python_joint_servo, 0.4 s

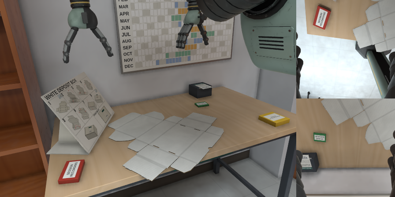R joints 126 8 -122 83 -69 38 72, 575 -45 403, 0 0 -100, 0 100 0, 126, tips 0 -75 145, 23 74 147, 0 74 147, -23 74 147. L joints -20 135 11 103 -64 37 -146, 477 462 418, 0 0 -100, 0 -100 0, 126, tips 0 76 145, 23 -74 147, 0 -74 147, -23 -74 147. Torso joints 854. Base. Camera -260 567 511, 86 -37 -35, -41 -91 -6
right.servo_j([2.194, 0.134, -2.122, 1.445, -1.201, 0.666, 1.263])
right.gripper.move(0.126)
right.move_thumb(0.000, -0.075, 0.145)
right.move_index(0.023, 0.074, 0.147)
right.move_middle(0.000, 0.074, 0.147)
right.move_ring(-0.023, 0.074, 0.147)
left.servo_j([-0.340, 2.350, 0.189, 1.793, -1.125, 0.644, -2.553])
left.gripper.move(0.126)
left.move_thumb(0.000, 0.076, 0.145)
left.move_index(0.023, -0.074, 0.147)
left.move_middle(0.000, -0.074, 0.147)
left.move_ring(-0.023, -0.074, 0.147)
torso.move(0.854)
base.move(0.000, 0.000, 0.000)

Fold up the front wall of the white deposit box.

right.servo_j([2.194, 0.131, -2.123, 1.441, -1.202, 0.668, 1.262])
left.servo_j([-0.341, 2.350, 0.188, 1.791, -1.125, 0.645, -2.555])
base.move(0.010, -0.051, 0.221)
